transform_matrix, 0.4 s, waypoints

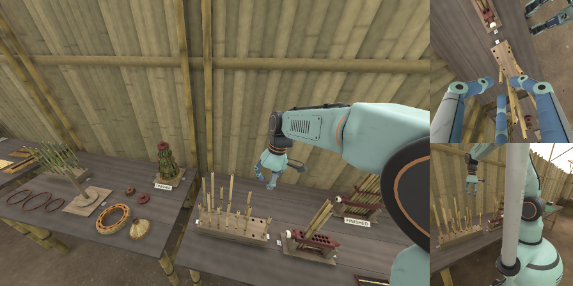R 480 94 413, -1 0 -100, -54 84 0, 33, tips 0 -24 146, 21 12 146, -21 12 146. Base. Head 11 34. Camera 57 227 854, 82 16 -56, 19 -98 0
matrix: -0.844 -0.537 -0.007 0.480 -0.537 0.844 -0.001 0.094 0.007 0.003 -1.000 0.413; gripper: 0.033; thumb: 0.000 -0.024 0.146; index: 0.021 0.012 0.146; middle: -0.021 0.012 0.146
base: 0.000 0.000 0.000
head: 0.190 0.590

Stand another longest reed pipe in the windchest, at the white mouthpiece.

matrix: -0.810 -0.586 0.004 0.508 -0.586 0.810 -0.001 0.233 -0.003 -0.003 -1.000 0.404; thumb: 0.000 -0.025 0.146; middle: -0.021 0.013 0.146
